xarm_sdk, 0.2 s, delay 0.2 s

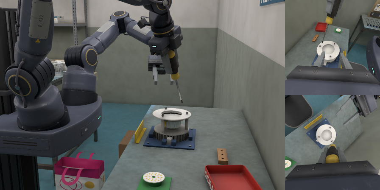R 460 -31 265, 18 39 -90, 48 77 43, 29. L 418 109 190, 16 -81 -57, -98 -20 0, 48. Base. Camera 543 -1013 415, -17 95 -24, 98 18 0
right.set_servo_cartesian([460.1, -30.7, 264.9, 154.8, -2.7, 149.3])
right.set_gripper_position(222)
left.set_servo_cartesian([418.4, 108.7, 190.3, 179.6, -55.3, -78.0])
left.set_gripper_position(373)
base.move(0.0, 0.0, 0.0)

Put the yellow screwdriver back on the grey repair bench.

right.set_servo_cartesian([477.7, -62.6, 252.7, 145.1, -2.1, 175.4])
right.set_gripper_position(1)
left.set_servo_cartesian([467.7, 28.9, 216.8, 179.9, -55.2, -91.2])
